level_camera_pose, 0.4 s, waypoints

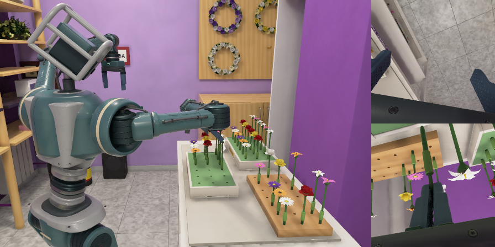R 159 399 1193, 71 71 2, -3 1 100, 4. L -338 174 1300, 0 100 0, -83 0 55, 110. Base. Camera 639, 0 26 96, 100 0 0
R540600548571571502497501600004 L416544575500600500417500555110 B500500500

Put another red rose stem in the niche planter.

R529611558571571502497501600000
